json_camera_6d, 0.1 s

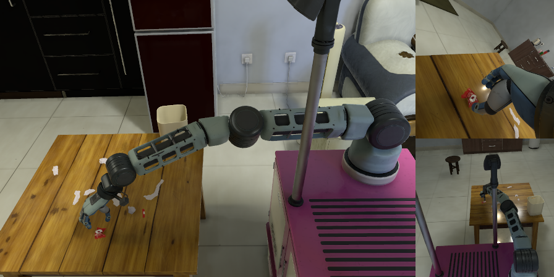R -360 274 1125, -2 77 64, -91 25 -33, 45, tips 13 10 104, 17 68 105, 3 68 105, -11 68 102, -24 70 91. Camera 1517, -4 -79 -62
{"arm": {"position": [-0.360, 0.274, 1.125], "rotation": [0.416, 0.589, -0.693, -0.909, 0.254, -0.331], "gripper": 0.045, "thumb": [0.013, 0.010, 0.104], "index": [0.017, 0.068, 0.105], "middle": [0.003, 0.068, 0.105], "ring": [-0.011, 0.068, 0.102], "little": [-0.024, 0.070, 0.091]}}

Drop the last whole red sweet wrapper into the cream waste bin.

{"arm": {"position": [-0.361, 0.278, 1.130], "rotation": [0.415, 0.589, -0.694, -0.910, 0.253, -0.330], "gripper": 0.045, "thumb": [0.013, 0.011, 0.104], "index": [0.018, 0.068, 0.105], "middle": [0.003, 0.069, 0.105], "ring": [-0.011, 0.067, 0.102], "little": [-0.023, 0.070, 0.091]}}
